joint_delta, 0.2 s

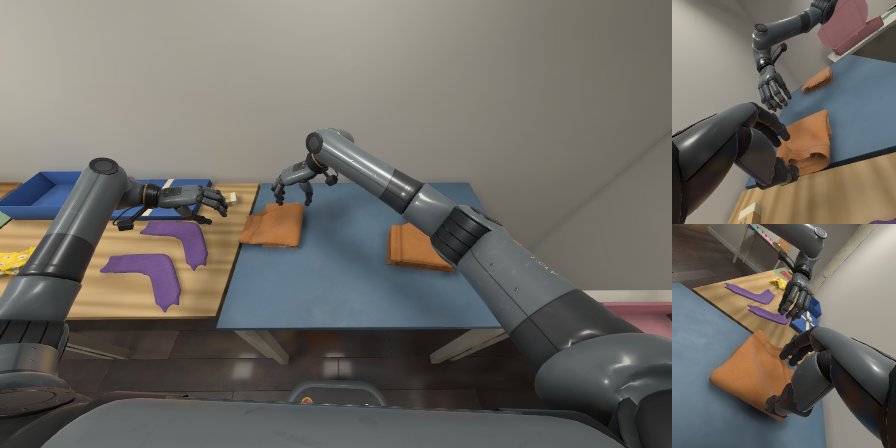R joints 66 13 -49 64 86 -64 -42, 612 146 908, 0 13 -99, -1 99 13, 61, tips 17 8 123, 27 85 125, 6 86 124, -16 86 121. L joints 17 55 2 78 113 -83 -73, 557 375 891, 14 -40 -91, -32 85 -42, 39, tips 17 -19 123, 26 -75 125, 6 -75 125, -15 -75 121. Torso joints 631. Base. Head 2 50. Camera 127 3 1381, 64 2 -77, 3 -100 0

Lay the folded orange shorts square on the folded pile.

R503501502503500497504501t500500500i500499500m500499500r500500500 L502516511520511495525499t500500500i500500500m500501500r500500500 T477 B500500500
